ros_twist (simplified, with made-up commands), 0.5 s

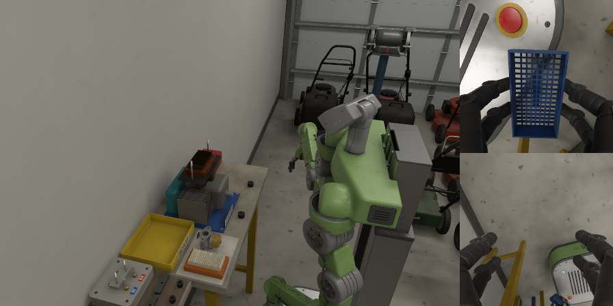R 200 -606 697, 0 0 -100, -97 26 0, 100, tips 18 -58 147, 18 58 147, -18 58 147, -18 -58 146. L 229 64 310, 0 0 -100, 85 53 0, 58, tips 18 37 147, 18 -37 146, -18 -37 146, -18 37 146. Base. Camera 156 1040 1771, 23 -83 -51, -96 -27 0

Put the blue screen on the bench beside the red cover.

right_twist: {linear: {x: 0.000, y: 0.000, z: 0.000}, angular: {x: 0.00, y: 0.00, z: 0.00}}
right_gripper: {position: 0.100}
right_thumb: {thumb_x: 0.000, thumb_y: 0.000, thumb_z: 0.000}
right_index: {index_x: 0.000, index_y: 0.000, index_z: 0.000}
right_middle: {middle_x: 0.000, middle_y: 0.000, middle_z: 0.000}
right_ring: {ring_x: 0.000, ring_y: 0.000, ring_z: 0.000}
left_twist: {linear: {x: -0.021, y: 0.071, z: 0.101}, angular: {x: 0.01, y: 0.01, z: 0.00}}
left_gripper: {position: 0.043}
left_thumb: {thumb_x: 0.000, thumb_y: 0.000, thumb_z: 0.000}
left_index: {index_x: 0.000, index_y: 0.000, index_z: 0.000}
left_middle: {middle_x: 0.000, middle_y: 0.000, middle_z: 0.000}
left_ring: {ring_x: 0.000, ring_y: 0.000, ring_z: 0.000}
cmd_vel: {linear: {x: 0.000, y: 0.000}, angular: {z: 0.000}}
